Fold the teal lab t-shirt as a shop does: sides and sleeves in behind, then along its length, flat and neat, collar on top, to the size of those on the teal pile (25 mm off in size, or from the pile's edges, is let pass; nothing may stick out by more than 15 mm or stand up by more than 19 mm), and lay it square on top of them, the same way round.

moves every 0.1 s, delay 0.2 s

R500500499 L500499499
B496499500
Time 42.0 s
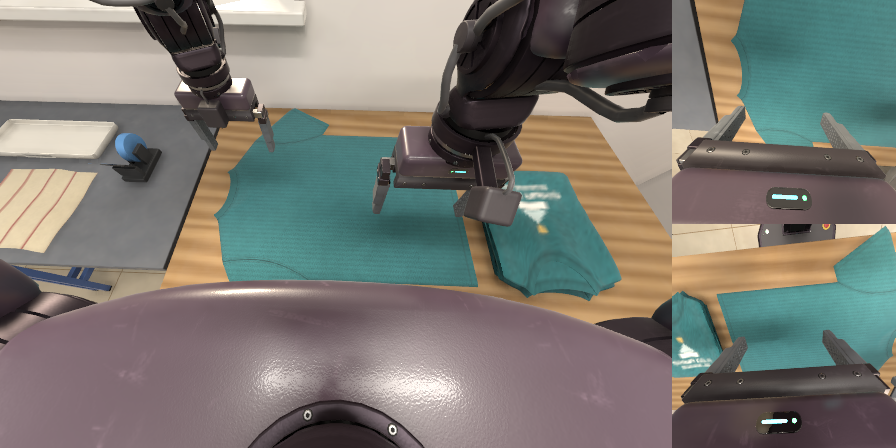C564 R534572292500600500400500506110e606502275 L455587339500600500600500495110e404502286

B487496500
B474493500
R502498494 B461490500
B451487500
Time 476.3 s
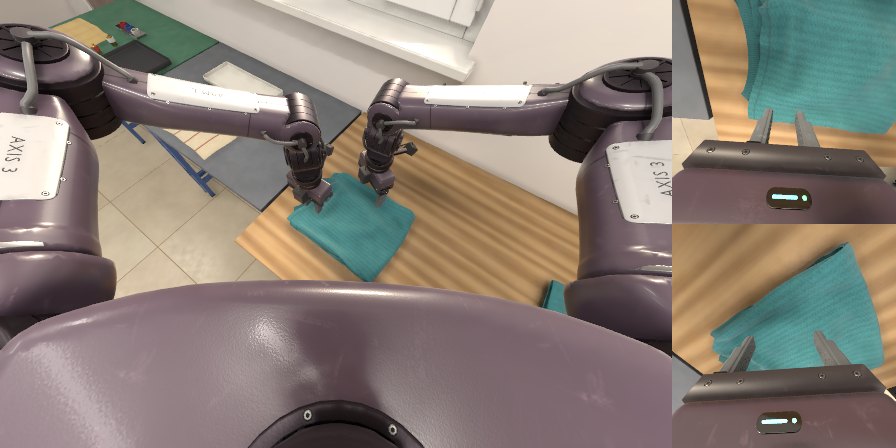C564 R530643348500600500542500409083e585544307 L487642334500600500579500439032e424539314

R491502514500487500497 L501504489
R491503514500488500497 L501504489
R491503513500488500497 L501504489
R492503513500488500497 L501505489
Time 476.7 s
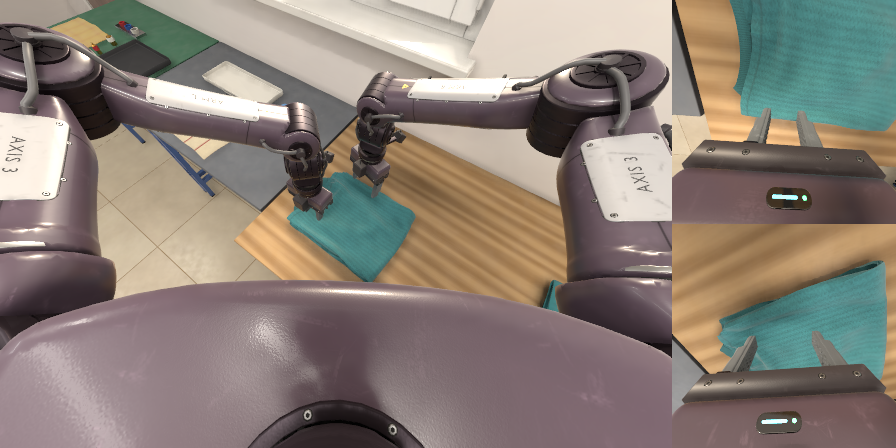C564 R526644355500600500560500420077e577543309 L487643329500600500579500439037e424539314

R492503512501490500497 L501504491
R493503511501491500497 L501503492500500500503
R494503508500492500497 L502503493
R495502506500493500497 L502503494
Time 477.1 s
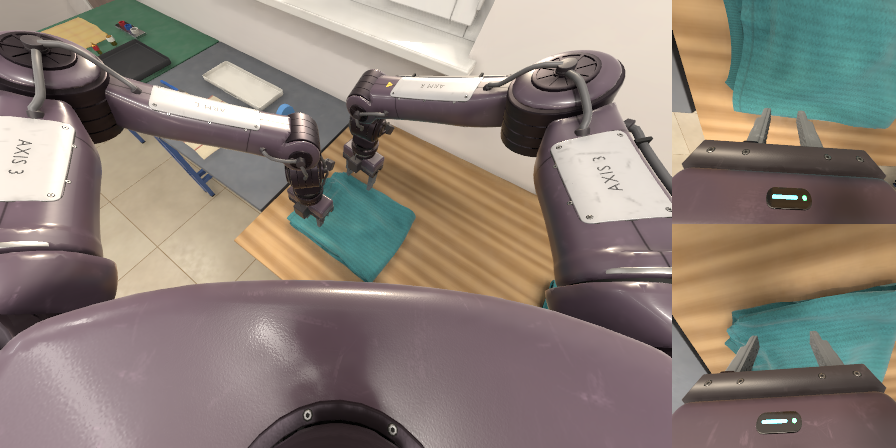C564 R522646361500600500572500431071e569544311 L488645325500600500579500439037e424540314

R496502505501495500497 L501502495
R498502503501497500497 L500501496
R499500500500499500497
R500499499500500500497
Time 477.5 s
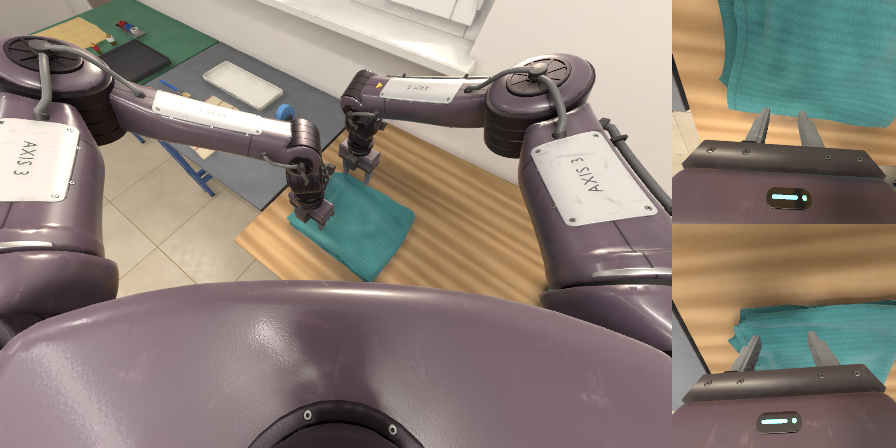C564 R520647364500600500579500438065e564546311 L488647323500600500579500439040e424541314

R501499499500500500497 L501499499
R501500499500500500497
R500500498500500500497
R500499498500500500497
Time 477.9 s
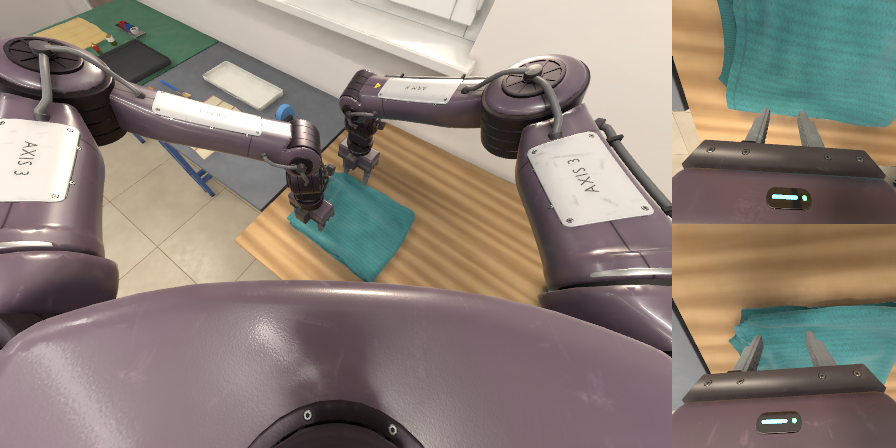C564 R520647364500600500579500439061e563546311 L488647323500600500579500439040e424542314

R501499498500500500497
R502499498500500500497
R502499498501500500497 L501499499
R501499498501500500497
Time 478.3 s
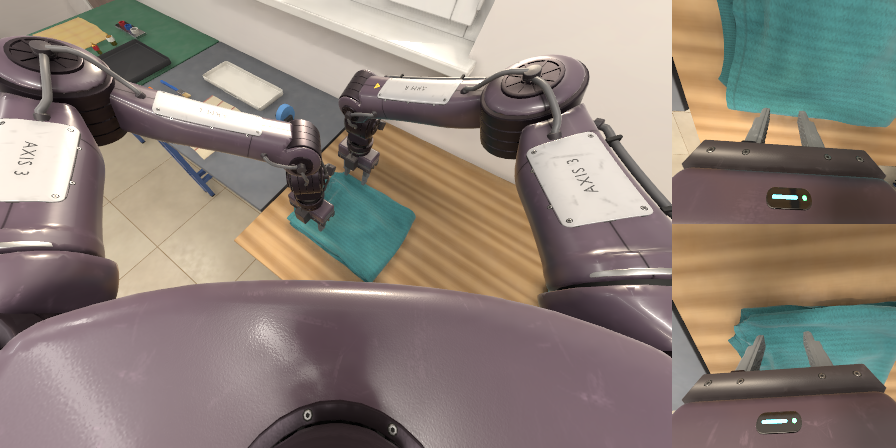C564 R520647364501600500579499439053e562546311 L488647323500600500579500439040e424542314

R501499498500500501497
R501499499500500501497
R500499499500500500497
R500500498500500500497
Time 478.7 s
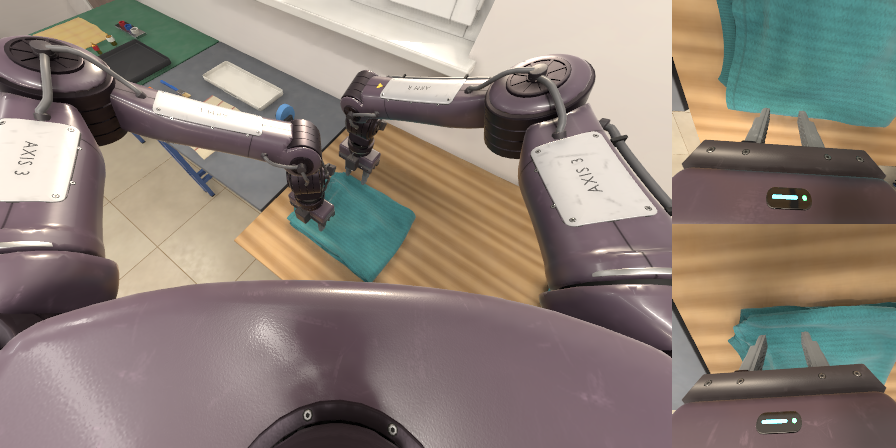C564 R521647364500600500579500439047e564546311 L488647323500600500579500439040e424542314

R500500498500500500497
R501499498500500500496
R501501498 L501501499
R501503498 L501504498
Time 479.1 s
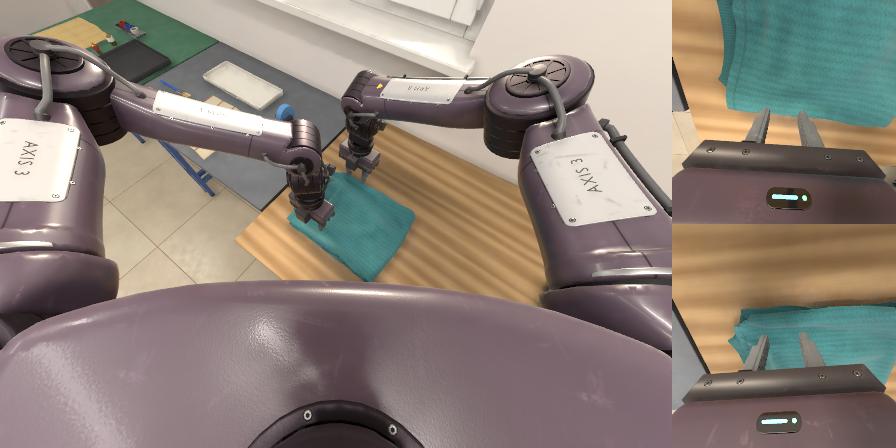C564 R520647364500600500579500439043e564546311 L488647323500600500579500439040e424542314

R502506498 L501507498
R503507498 L502508498
R503508498 L502509497
R503508498 L502510497
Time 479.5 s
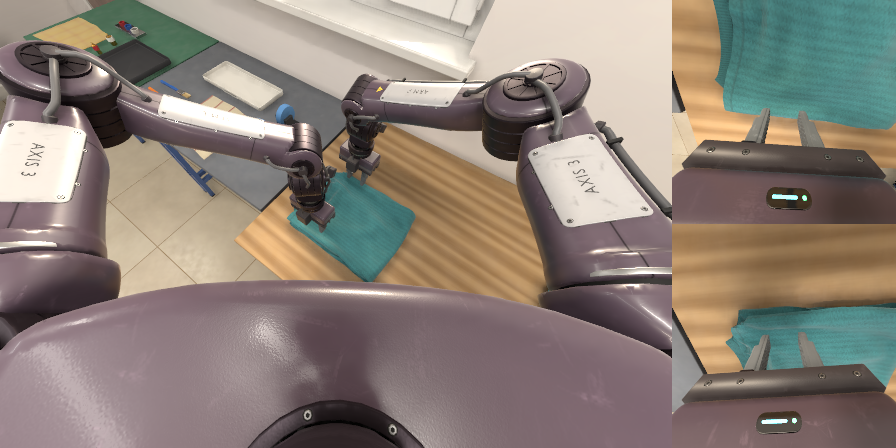C564 R521649364500600500579500439040e564547311 L489649323500600500579500439040e425543314

R502509497 L502510497
R502509497 L502510498e507504502
R503509498 L502510497
R503509498 L502510497
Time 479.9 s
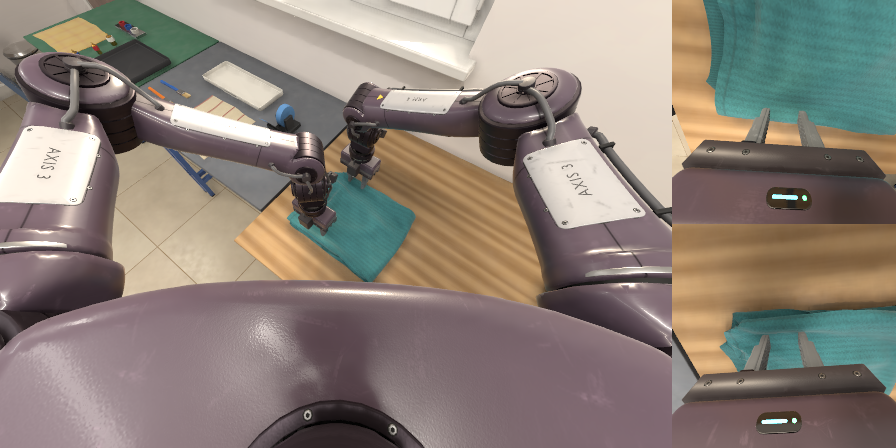C564 R522654363500600500579500439040e564549311 L490654322500600500579500439040e427546315

R502509497 L502510498
R502508497 L502509498
R502506498 L502507497
R502504498 L501505498
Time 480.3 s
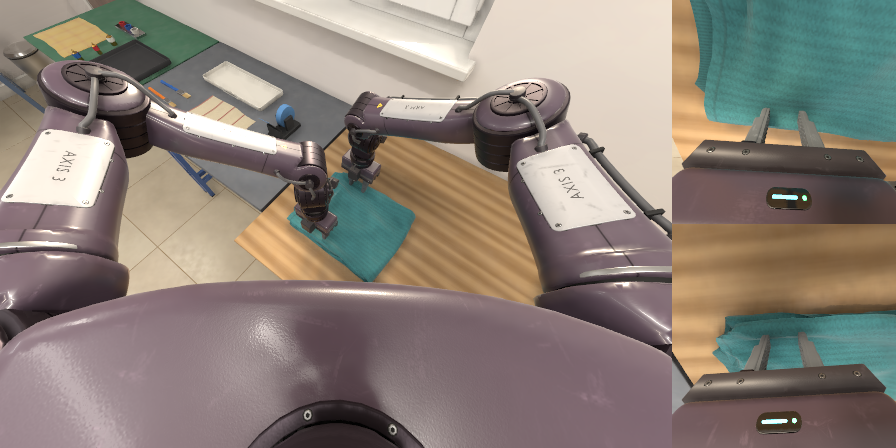C564 R523658363500600500579500439040e564552311 L490659322500600500579500439040e429548315

R501502498 L501502498
R502500497 L502500497
R503500496 L504500496
R504499496 L505500496
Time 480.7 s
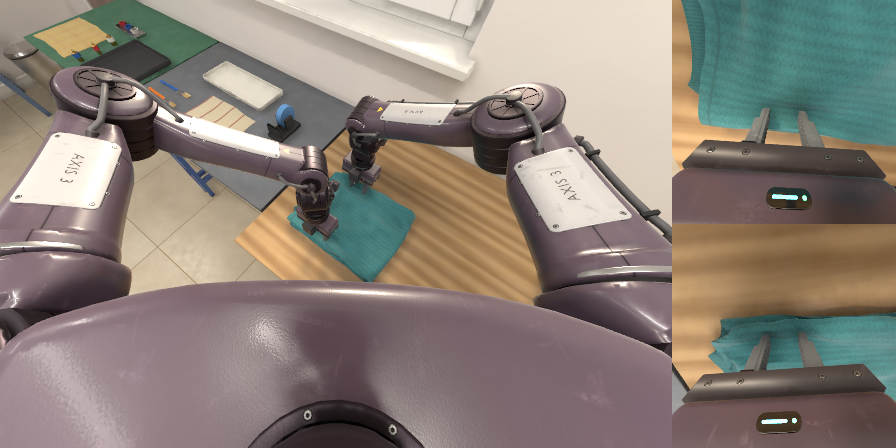C564 R523660363500600500579500439040e564553311 L491661321500600500579500439040e430550315

R504499496499500500500 L505499496
R504499496 L505499495
R504500496 L505500495
R504499496 L505500495
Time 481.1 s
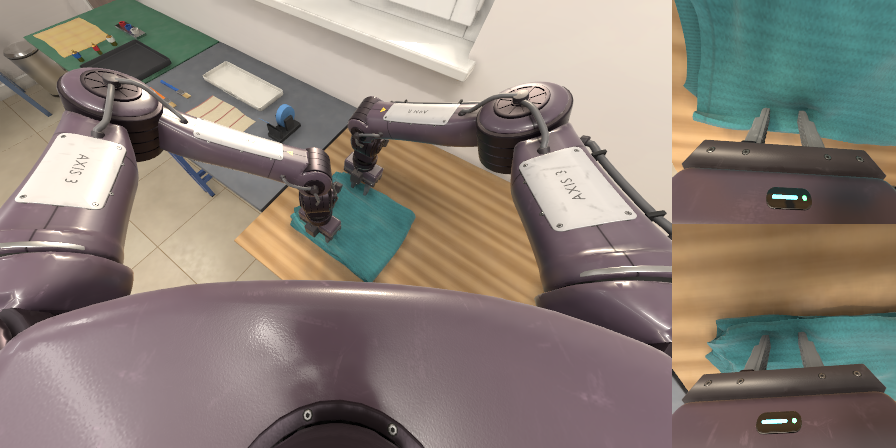C564 R525660362500600499579500439040e565553311 L493661320500600500579500439040e431551316

R504499496 L505499496
R505499496 L505499496
R505500496 L505500496
R504500496 L505500495
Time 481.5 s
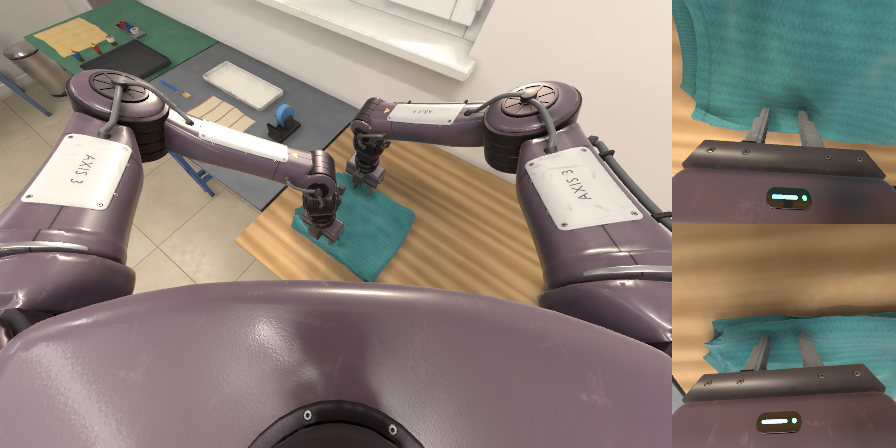C564 R526660360500600499579500439040e567553310 L495661318500600500579500439040e433551316

R503499496e499498500 L504499496
L503499497
R501497498 L501497498
R501495498500500500503 L500494498500500500503
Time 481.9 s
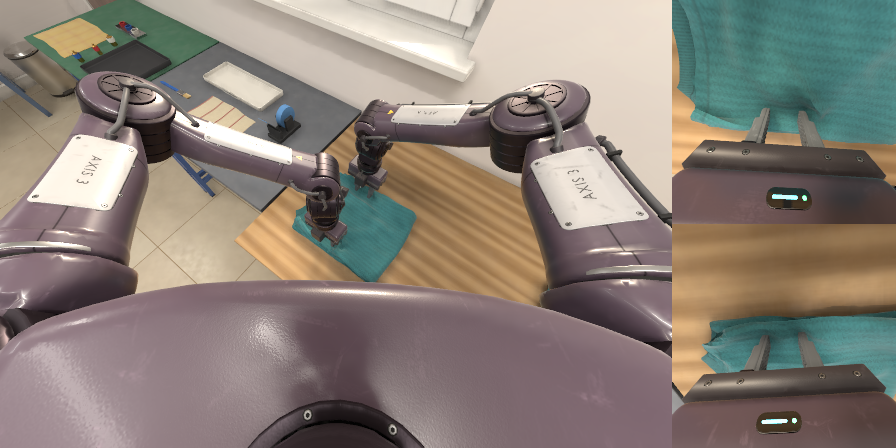C564 R528661359500600499579500439040e569553310 L497661317500600500579500439040e434552316

R500490499 L500490499
R500487499500500500504 L500487499500500500505
R500487499 L499486499
R500488498500500500508 L499488500500500500504
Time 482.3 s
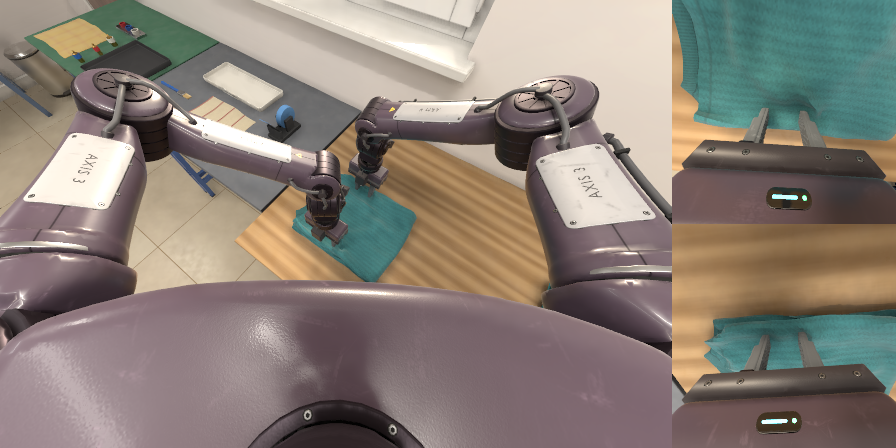C564 R528658359500600499579500439040e570551310 L497658316500600500579500439045e434551316

R499489499 L498490501
R498491501500500500504 L497491502500500500504
R496492502 L495492503
R494492503500500500505 L492493505500500500504
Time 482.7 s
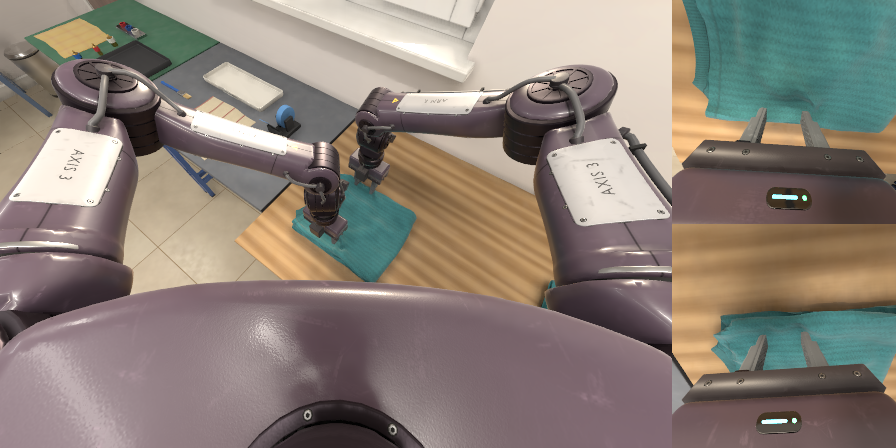C564 R528653359500600500579500439052e571548310 L496653317500600500579500439053e432548316

R492493505 L490493506e493492498
R490493506501500500504 L488494508500500500504
R488494507 L486495509
R487495507500500500503 L485495510500500501504
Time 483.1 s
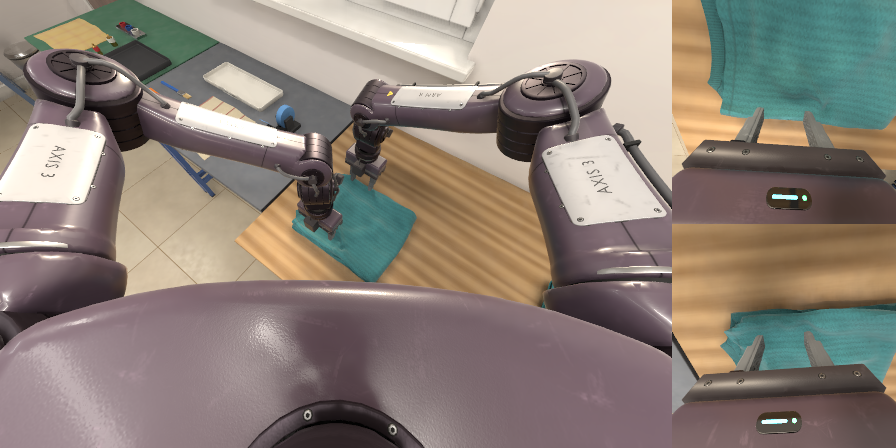C564 R525650362500600500579500439061e569547311 L493650320500600500579500439061e429545315

R487496508 L485496511
R487497508 L485498511500500500500
R490498506 L488499508
R493498504 L491499506
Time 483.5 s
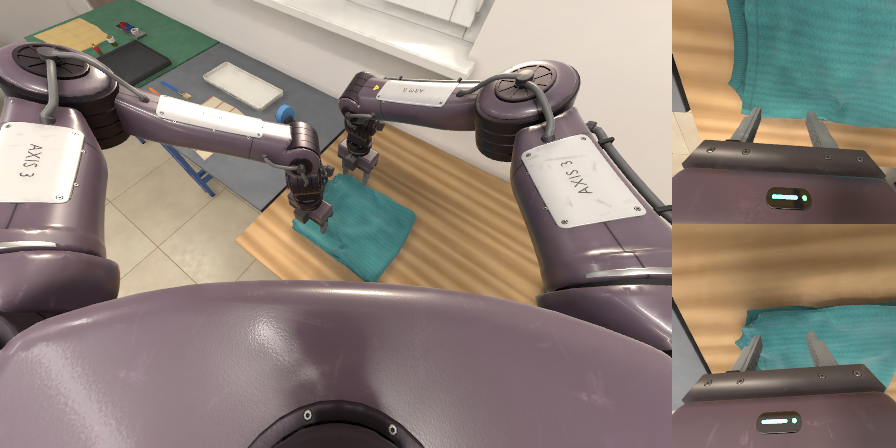C564 R520649365500600500579500439064e561547311 L487649324499600500579500439065e424543314

R497499501 L496499503
R500500499500500500503 L499499500
hold
hold
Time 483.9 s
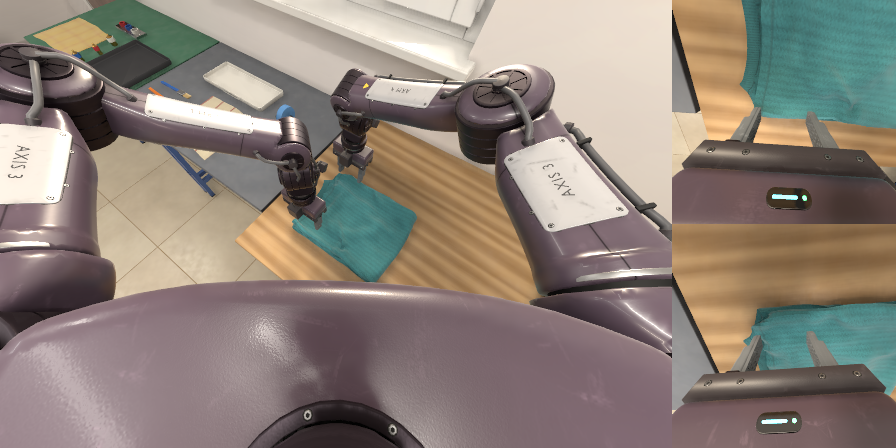C564 R516648368500600500579500439064e556548311 L483649327500600500579500439065e421543313

R501499498
hold
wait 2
R501501498 L501501499
R501503498 L500503499
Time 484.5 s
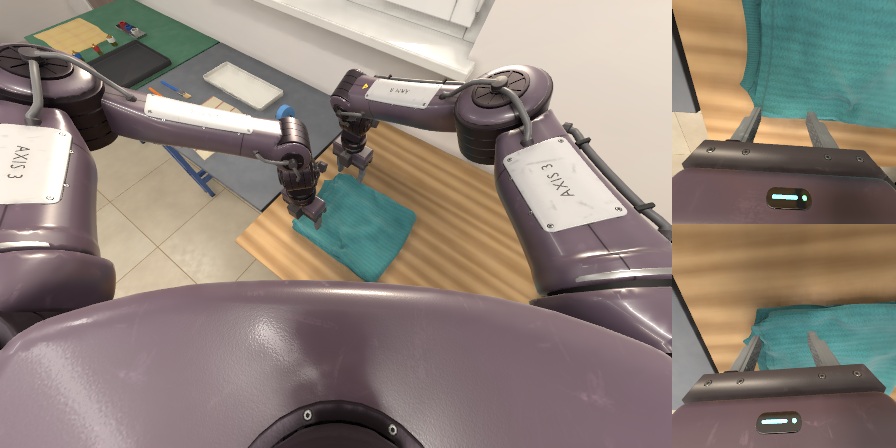C564 R516648368500600500579500439067e556549311 L483649327500600500579500439065e421543313

R501506498 L500506499
R501508499 L500507499
R501508498 L500508499
R501508498500500499497 L500509499
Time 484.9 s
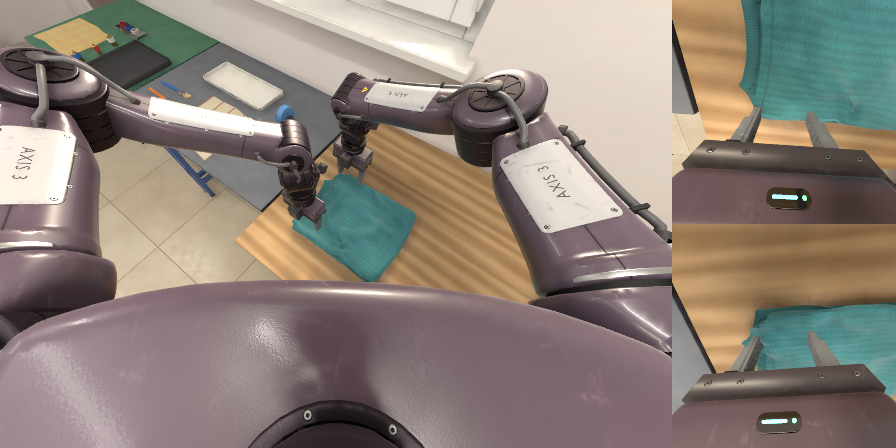C564 R516650368500600499579500439067e555550311 L483651327500600500579500439065e421544313

R501509498 L500509499500500499500
R500509498 L500508500e503502501
R501508498 L499508500e504503501
R502508497 L501508499
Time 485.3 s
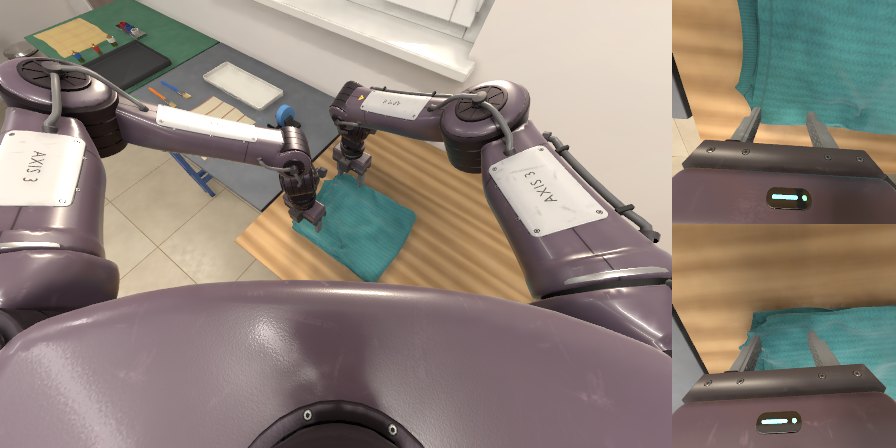C564 R516655368501600499579499439064e553553311 L483655327501600499579499439065e421546313

R502508498 L500509498
R501508498 L500508500500500500497
R500506498 L500506500500500500497
R501504498500500500497 L501504499500500500497
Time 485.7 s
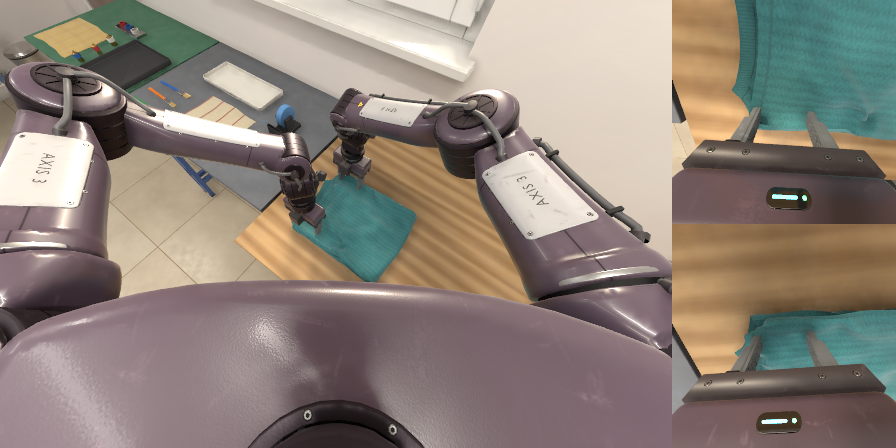C564 R516658368501600499579499439064e552555310 L482659327501600499579499439065e422548313

R501502498 L501501499500500500508
hold
R501499498500500500509 L500499499
hold
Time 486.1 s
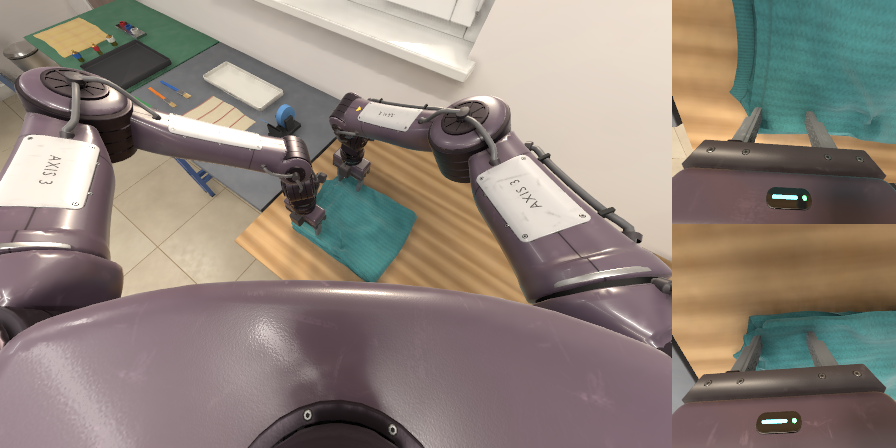C564 R516661368501600499579499439064e551557310 L483660328501600499579499439062e423549313

hold
hold
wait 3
R502501498 L501501499
R502502498 L501503499
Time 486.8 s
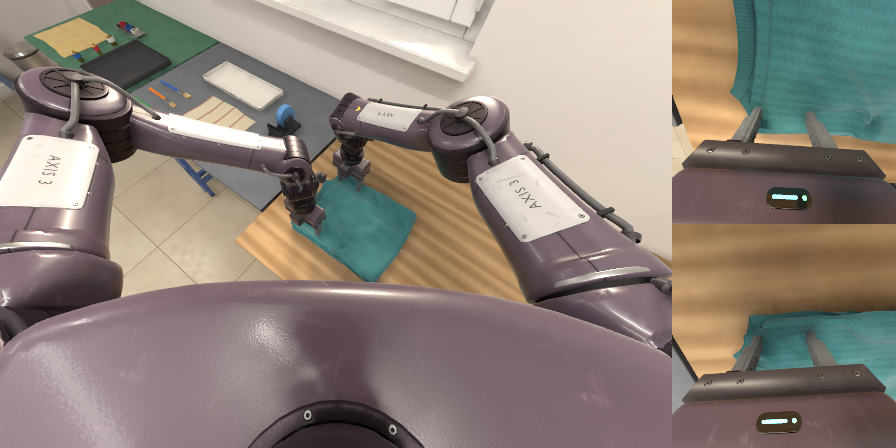C564 R516660368501600499579499439063e550557310 L482660328501600499579499439063e423549313

L500503499
R501501498 L500503499
L500503499
R501501498 L501503499
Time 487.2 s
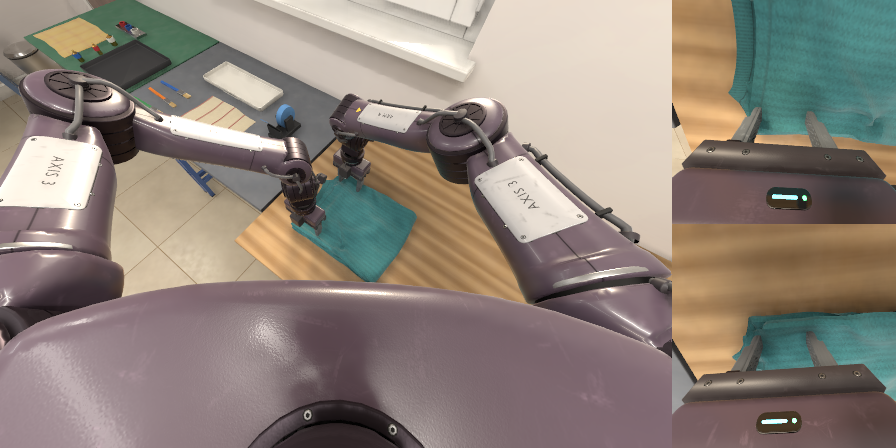C564 R516661368501600499579499439063e550558310 L483661328501600499579499439063e423550314

R501502498 L501503499
L500502499
R501501498
R501502498 L500502499
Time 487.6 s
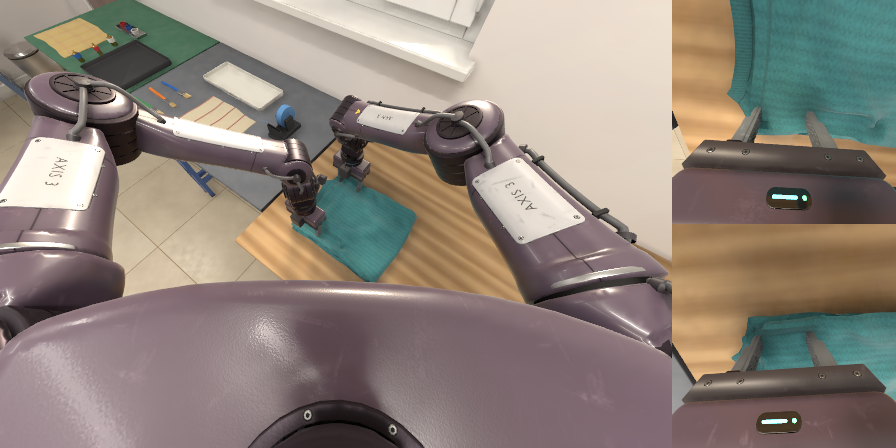C564 R516662368501600499579499439063e550558310 L483663328501600499579499439063e423550314

hold
L500503499
R501502498
hold
hold
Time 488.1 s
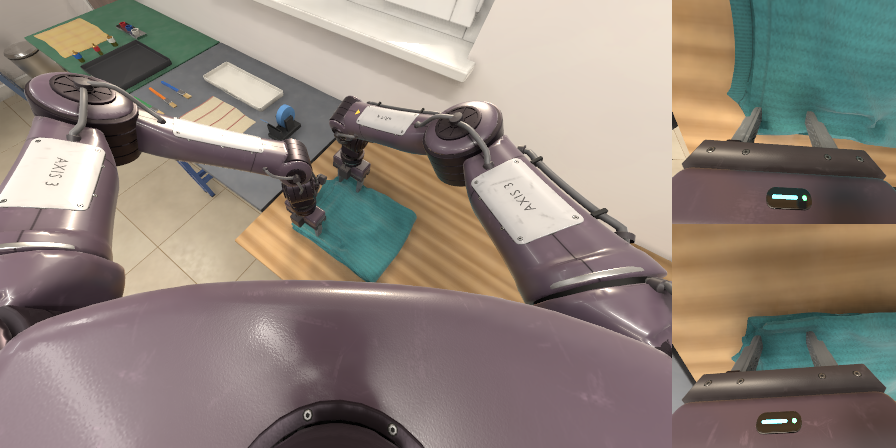C564 R516662368501600499579499439063e549559310 L483663328501600499579499439063e423551314

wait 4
R501502498500500500497 L500502499500500500497
hold
L500503499
hold
hold
hold
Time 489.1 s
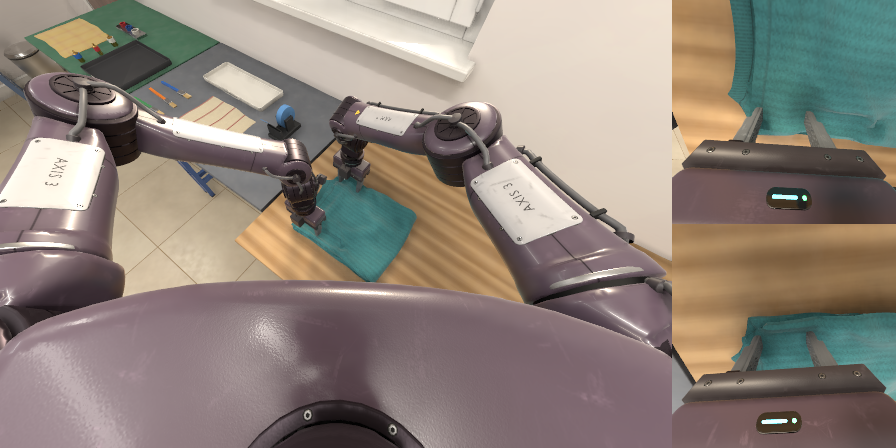C564 R516662368501600499579499439061e549559310 L483663328501600499579499439060e423551314

L500502499
R501503498
R501502497500500500496 L501503499500500500497
R502502497 L501502498500500500497
R503503497500500500497 L502502498500500500505
R503502496 L502503498
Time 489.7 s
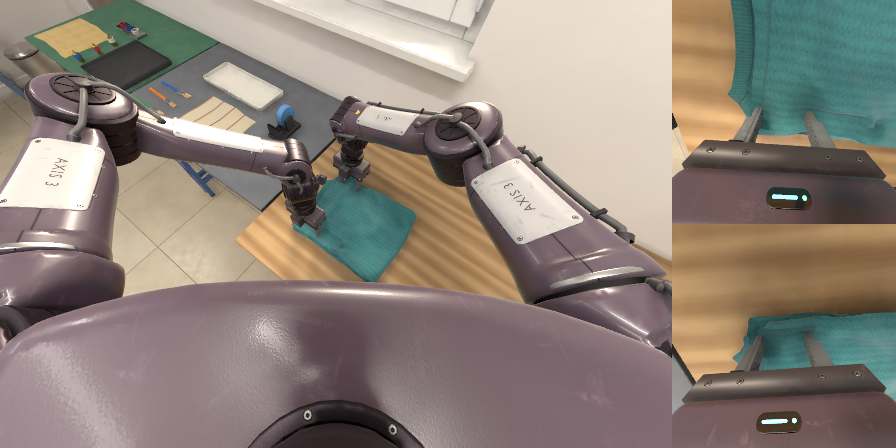C564 R517662368501600499579499439057e549559310 L483663328501600499579499439060e423551314

R503502496500500500496 L502502497
R503502496 L502502497500500500505
R503502496500500500496 L502503497
R503502496 L502503497500500500506
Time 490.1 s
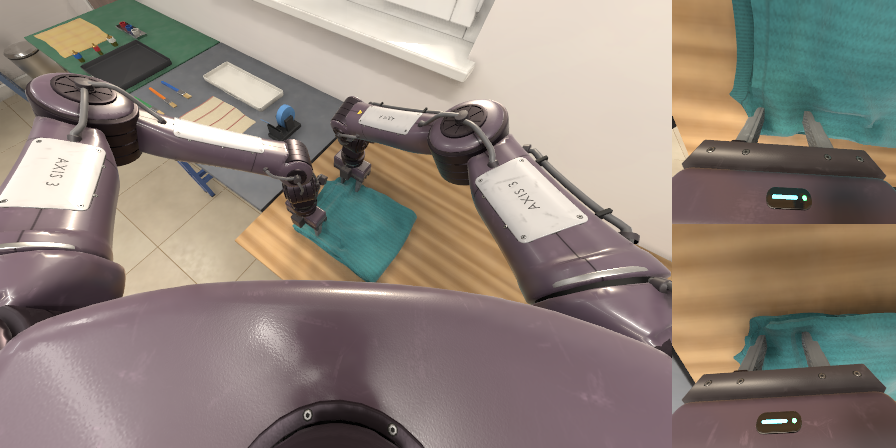C564 R517662368501600500579499439051e551558310 L483663328501600499579499439051e423551314

R503502496499500500497 L503502497500500500505
R504502496 L502503497500500500506
R503502496500500500496 L502503497500500500505
R503502496 L502502497500500500506
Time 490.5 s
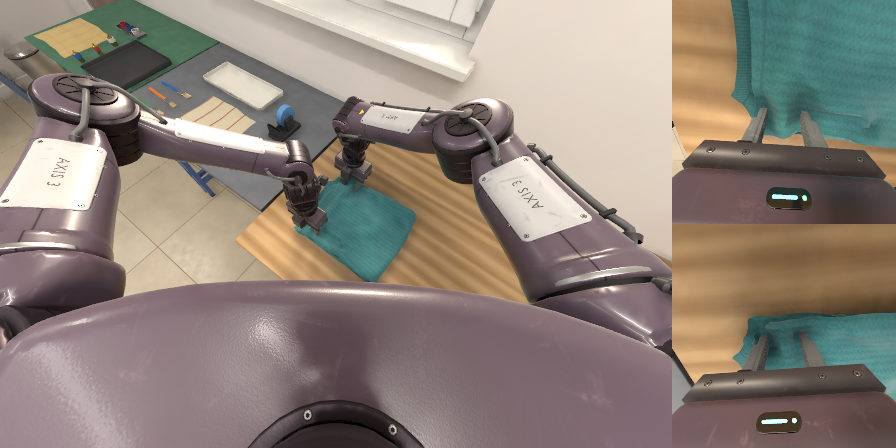C564 R518662367501600499579499439044e552558310 L484663327501600500579499439044e424551314

R503502496500500499496 L502503497500500500505
R504502496 L502503497
R503502497499500500497 L502503497500500501506
R503502497 L503503497
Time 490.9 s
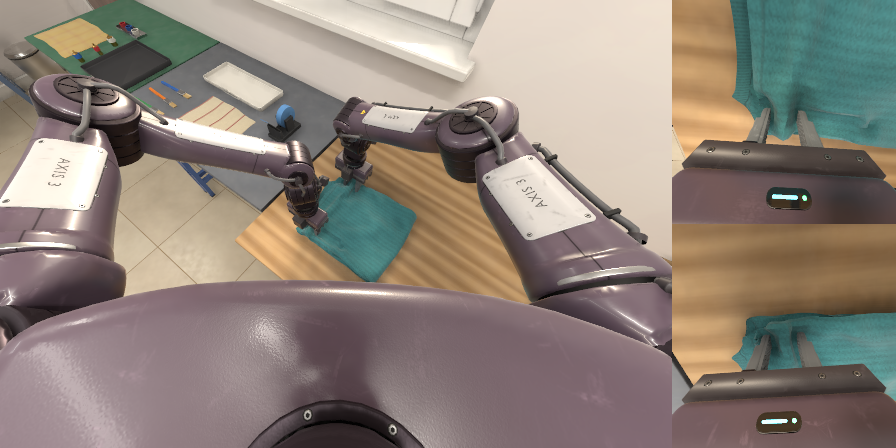C564 R518662367501600500579499439037e553557311 L484663327501600500579499439038e424551314

R504503496500500500496 L503503496499500500506
hold
R504502496500500500496 L502503496500501500506
R504503496
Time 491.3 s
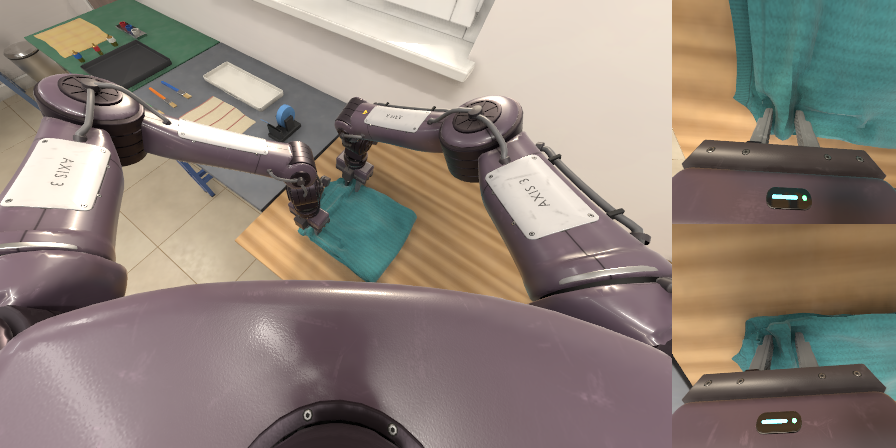C564 R519662366501600500579499439031e555557311 L485663326501600500579499439031e425551314

R504503496499500499496 L502504496499500500505
R504503496 L502503496
R504503496 L502503496
L502504496500500500490
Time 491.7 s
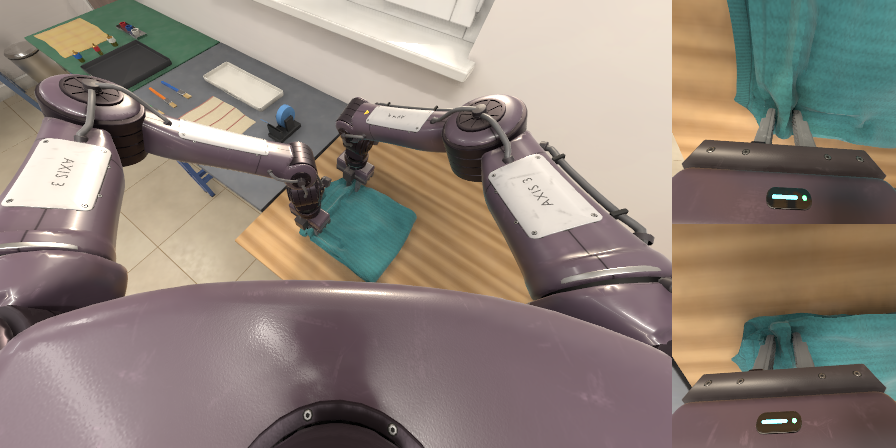C564 R519662366501600500579499439025e556557311 L486663326501600500579499439025e425551314

R504503496 L502504496500500500490
R501499499500500500500 L501499499500500500507
hold
hold
